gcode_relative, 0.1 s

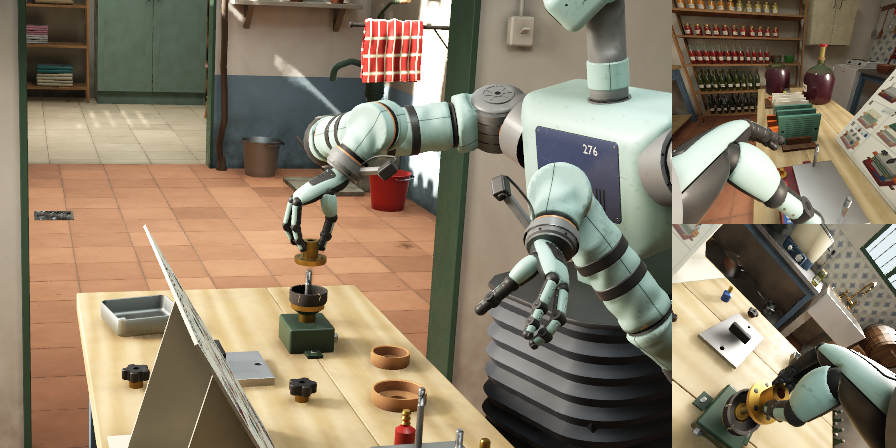R 546 -111 163, 1 1 -100, 95 -32 0, 15, tips 13 23 105, 18 51 106, 3 50 105. L 574 375 191, 71 -7 -70, -10 -100 0, 81, tips 13 10 103, 18 -89 104, 3 -90 105. Base. Camera 1382 1291 571, -52 -83 -23, -85 52 5

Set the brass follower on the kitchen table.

T1 G91 G1 X4.4 Y15.0 Z2.9 A0.0 B0.0 C0.0 S0.0
T2 G91 G1 X-0.1 Y-0.4 Z0.2
